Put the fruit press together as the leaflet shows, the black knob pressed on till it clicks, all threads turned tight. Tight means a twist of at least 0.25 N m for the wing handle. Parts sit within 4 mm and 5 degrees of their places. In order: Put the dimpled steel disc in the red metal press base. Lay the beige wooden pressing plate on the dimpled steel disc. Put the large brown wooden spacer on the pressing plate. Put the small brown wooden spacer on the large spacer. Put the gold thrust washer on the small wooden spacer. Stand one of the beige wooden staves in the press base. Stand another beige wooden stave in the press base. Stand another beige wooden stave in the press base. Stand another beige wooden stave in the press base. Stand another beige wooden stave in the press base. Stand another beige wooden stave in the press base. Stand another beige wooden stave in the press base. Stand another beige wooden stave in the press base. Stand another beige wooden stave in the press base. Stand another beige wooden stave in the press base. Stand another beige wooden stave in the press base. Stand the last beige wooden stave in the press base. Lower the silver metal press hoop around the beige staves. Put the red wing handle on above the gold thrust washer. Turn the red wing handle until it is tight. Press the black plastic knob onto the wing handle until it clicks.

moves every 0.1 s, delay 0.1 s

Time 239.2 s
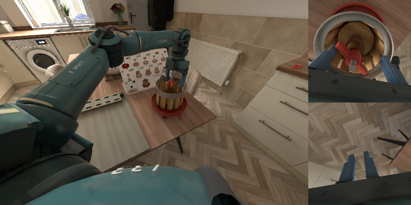C542 R609561287500600501410499543020e630522216 L531579380500600500565500424094e465524339 E526543

L513500496
L492500500501499500500
L477500503
L474500503
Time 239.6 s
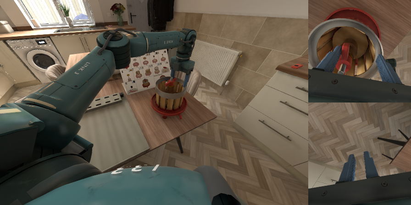C542 R609561287499600501410499543020e630522216 L533579380500600501567500426072e471525338 E526543

L478500502
L485500501
L492500500
hold
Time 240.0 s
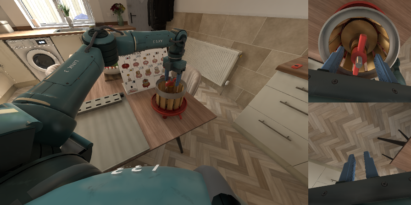C542 R609561287499600501410499543020e630522216 L525579380501600501567500426066e461524339 E526543

hold
L501500500499500500460
L500500500499500500460
L500500500500500500460
